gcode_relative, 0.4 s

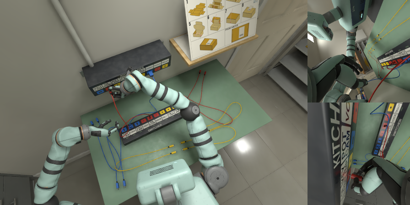R 682 55 1149, 57 80 -18, -19 -8 -98, 2, tips 15 28 91, 15 47 93, 5 37 53. L 532 98 1119, 56 -66 -50, 77 64 0, 23, tips 12 -21 105, 18 -57 105, 3 -57 105. Base. Camera 207 14 1806, 43 -18 -88, -44 -90 -3

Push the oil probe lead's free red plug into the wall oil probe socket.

T1 G91 G1 X5.6 Y0.0 Z1.4 A-0.1 B-0.2 C0.0 S0.0
T1 M100 (thumb) 0.3 5.9 -6.7
T1 M100 (index) 1.5 -4.2 -6.0
T2 G91 G1 X-0.4 Y0.1 Z0.1 A0.0 B0.0 C0.0 S22.9
M100 (base) -0.3 -0.2 0.0
